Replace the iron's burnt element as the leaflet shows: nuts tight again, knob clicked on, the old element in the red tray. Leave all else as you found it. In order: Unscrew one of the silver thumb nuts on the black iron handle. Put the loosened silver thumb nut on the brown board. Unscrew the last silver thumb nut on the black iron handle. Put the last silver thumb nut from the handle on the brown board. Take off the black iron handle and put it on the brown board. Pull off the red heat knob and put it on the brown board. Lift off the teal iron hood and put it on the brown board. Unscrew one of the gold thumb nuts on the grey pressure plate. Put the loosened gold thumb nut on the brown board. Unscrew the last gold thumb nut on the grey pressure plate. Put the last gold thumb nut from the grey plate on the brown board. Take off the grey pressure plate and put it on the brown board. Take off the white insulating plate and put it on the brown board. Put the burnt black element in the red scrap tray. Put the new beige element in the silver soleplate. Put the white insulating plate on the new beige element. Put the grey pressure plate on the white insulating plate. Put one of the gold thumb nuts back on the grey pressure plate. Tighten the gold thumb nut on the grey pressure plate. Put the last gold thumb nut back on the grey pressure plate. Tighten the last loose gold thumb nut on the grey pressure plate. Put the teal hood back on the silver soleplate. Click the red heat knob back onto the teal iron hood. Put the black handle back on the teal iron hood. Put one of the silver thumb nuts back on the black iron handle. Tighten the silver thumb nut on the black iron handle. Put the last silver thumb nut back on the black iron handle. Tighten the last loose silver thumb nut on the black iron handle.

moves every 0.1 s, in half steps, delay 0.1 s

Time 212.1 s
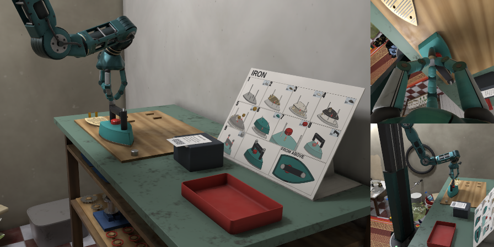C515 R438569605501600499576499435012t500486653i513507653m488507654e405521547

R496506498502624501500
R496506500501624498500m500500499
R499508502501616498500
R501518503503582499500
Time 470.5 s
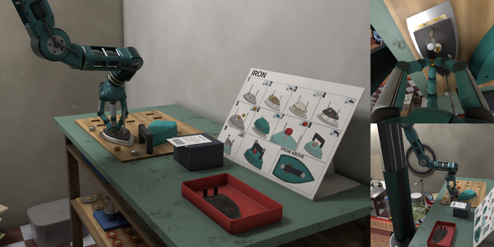C515 R441593588500600500591500460011t500487652i512507652m487507653e406522542

R500520500500622500500
R498510499500590500500
R498500499500542500500t500499502m501499500
R500500500500472500500
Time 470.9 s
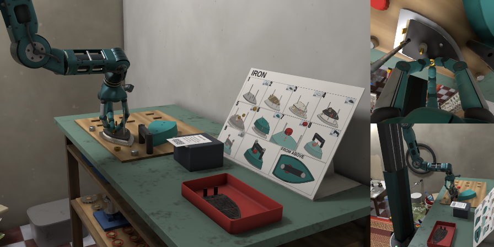C515 R441593588500600500539500408011t500486652i512507652m488507653e395525534

R502502501500414500500
R502504501500382500500t500500499
R502506501500382500500
R499516502499416502500
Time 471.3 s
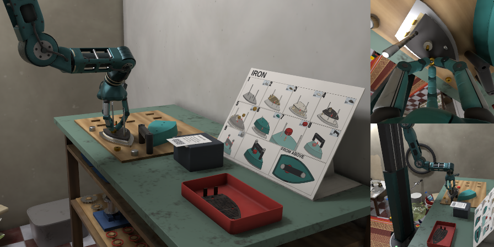C515 R441592588501600500576499435011t500486653i512507652m488507653e402524538

R499524502499462502500
R500524500500530500500
R501522498500590500500
R501522498500622500500t500499501
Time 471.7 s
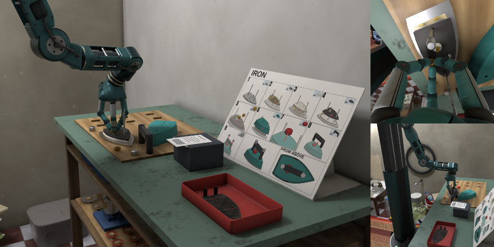C515 R441593588500600500592500460011t500487652i512507652m488507652e406522542

R500520500499622502500
R500510500500588500500m500500501
R500500500500542500500t500499502
R500500500500472500500
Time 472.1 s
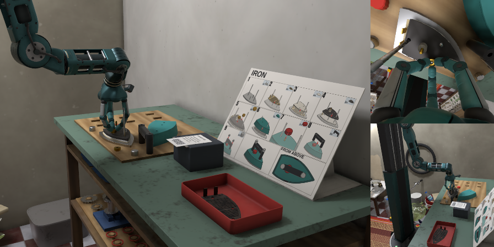C515 R441593588500600500536500407011t500486652i512507652m488507653e395526533

R500502500501414498500
R502504501503382499500t500501499
R501506503502382501500
R501516503499414502500
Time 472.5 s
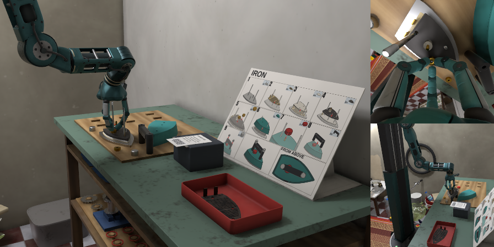C515 R441592588501600500576499435011t500486653i512507652m488507653e401524538

R499526502
R500524500497532501500
R501524498500590500500t500499501
R501522498500620500500t500498501
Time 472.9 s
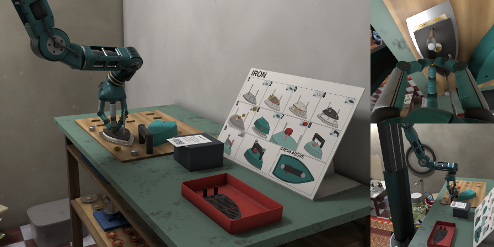C515 R441593588500600500591500460010t500487652i512507652m488507653e406522542

R501520498500622500500m500500499
R500510500500590500500
R500500500t500498502
R500500500500472500500
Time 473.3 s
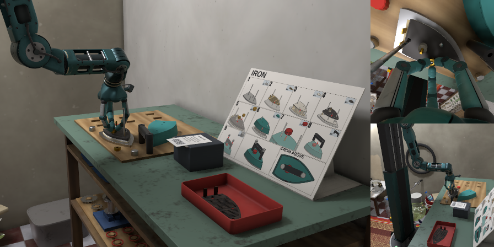C515 R441593588500600500539500408011t500487652i512507652m488507652e395525534

R500502500500414500500m500500501
R502504501500382500500t500501499
R502506501500382500500
R499516502501416503500
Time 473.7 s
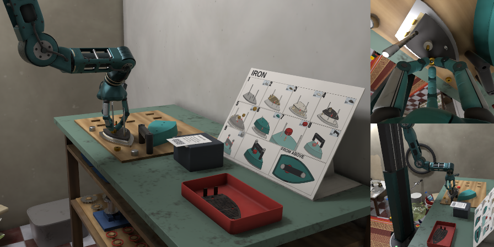C515 R441592588501600500576499435012t500485653i512507652m488507652e402524538

R499524502499462502500
R500522500500530500500
R501522498498590499500t500499501
R501522498500622500500
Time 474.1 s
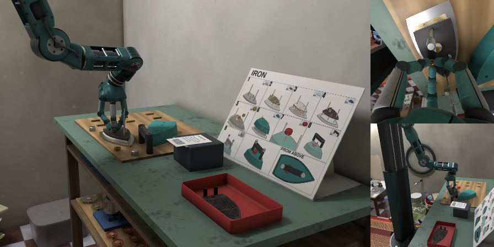C515 R441593588500600500592500460011t500487652i512507652m487507653e406522542

R501520498499622502500i500500501
R500510500500588500500m501499500
R500500500500542500500t500498502
R500500500500474500500
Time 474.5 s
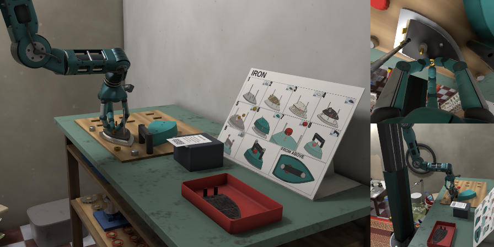C515 R441593588500600500539500408011t500487652i512507652m487507653e396525534

R500502500500422500500
R500504500500432500500t500501500
R500504500502470501500t500501499
hold
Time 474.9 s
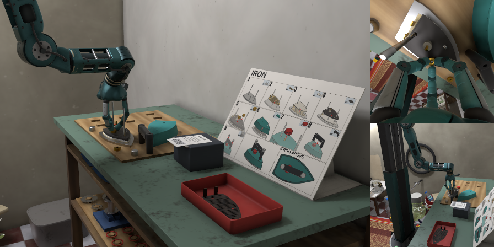C515 R441592588500600500567500425011t500485654i512507653m488507653e400524537

hold
R502506501498452499500
R502508501498408499500
R501516503500416500500
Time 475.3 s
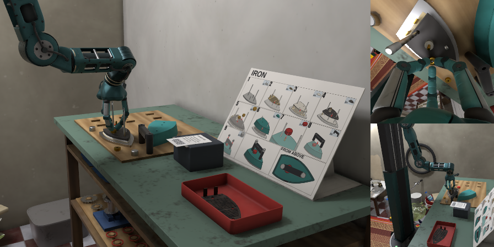C515 R441592588500600500576500436011t500486653i512507653m489507653e402524538

R499526502
R500524500499532502500
R500524500500590500500
R501522498500622500500m500500501
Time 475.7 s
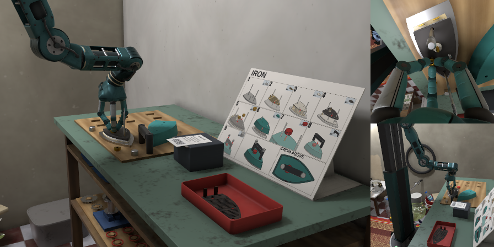C515 R441593588500600500592500460010t500486652i512507652m488507652e406522542

R500520500499622502500
R500510500499588502500
R500500500500542500500i501500500m499500501
R500500500500474500500
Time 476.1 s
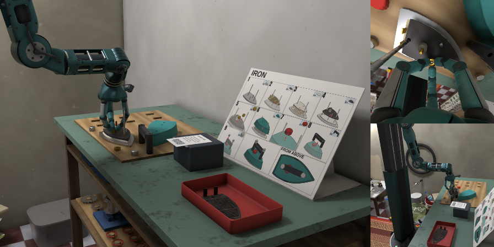C515 R441593588500600500539500408011t500486652i512507653m488507652e396525534

R500502500500414500500
R500504500502382501500
R499506502502382501500
R501516503500414500500
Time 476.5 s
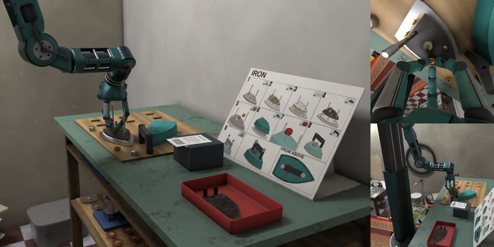C515 R441592588501600500576499435012t500486653i512507652m488507653e402524538

R499526502499460502500
R500524500499532502500
R501522498500590500500m501500500
R501522498498622499500
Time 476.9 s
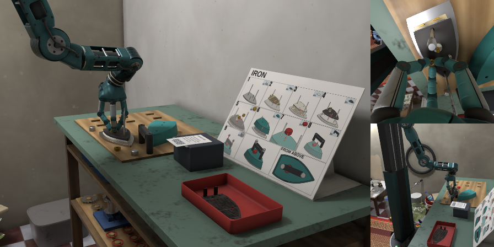C515 R441593588500600500592500460011t500487652i512507652m487507652e406522542

R501518498499622502500
R500508500500588500500i500500501
R500500500500542500500
R500500500500474500500t500500501
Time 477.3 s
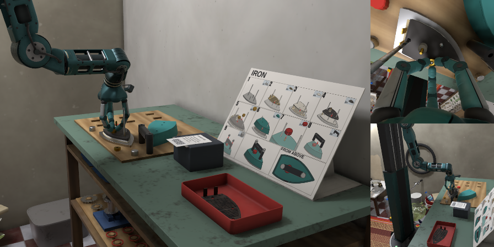C515 R441593588500600500539500408012t500486652i512507652m488507652e396525534

R501502498500414500500i499499500
R502502501502382501500
R501506503502382501500
R499516502500414500500t500500499
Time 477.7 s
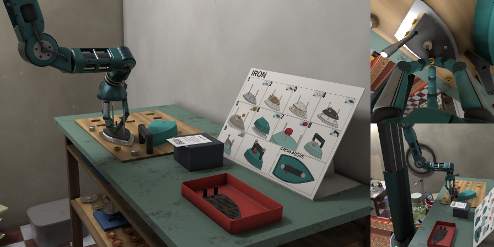C515 R441592588500600500576500435011t500486653i512507653m488507653e402524538

R497526501499460502500
R499524497499532502500
R499522497500590500500
R499522497498622499500i501500500
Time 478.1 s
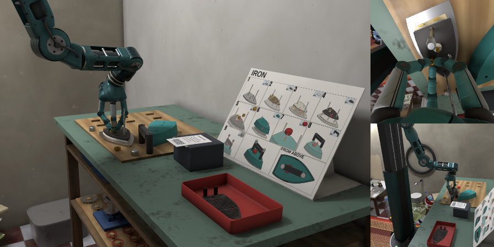C515 R441593588500600501592500460010t500486652i511507653m488507652e406522542

R498520499499622502500t500500501
R498510499501590503500
R500500500m500500501
R500500500500472500500
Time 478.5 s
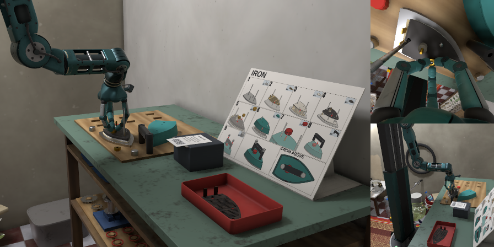C515 R441593588500600500539500408011t500486652i512507652m488507652e396525534

R502502501501414498500
R502504501500384500500
R500506500500382500500
R499516502499414502500
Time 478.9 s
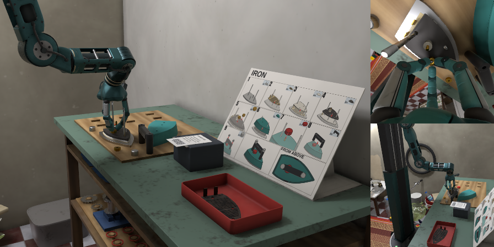C515 R441592588501600500576499435011t500486653i512507653m488507653e402524538

R499526502499460502500
R500524500500532500500
R501522498500590500500m500500499
R501522498498620499500
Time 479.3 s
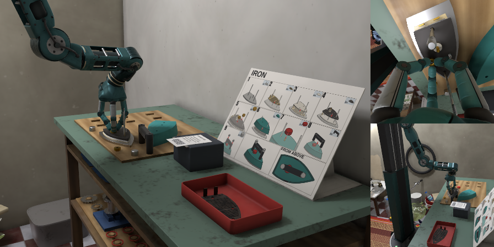C515 R441593588501600501587500451011t500487652i512507652m488507653e404523540

R500520500497622501500
R500510500500590500500t500499501
R500500500502542501500t500498501m501499500
R500500500500472500500i500500501
